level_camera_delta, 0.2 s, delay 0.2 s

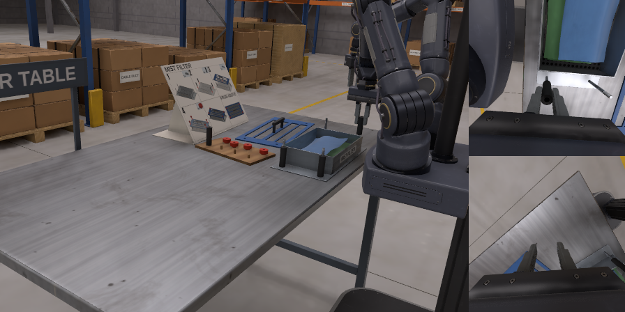R 513 299 1829, 0 100 0, 39 0 -92, 38. L 478 383 1550, 0 100 0, -85 0 53, 19. Base. Camera 491, 2 33 94, 100 -5 0

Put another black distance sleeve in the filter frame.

L500511500500500500490 B500500500
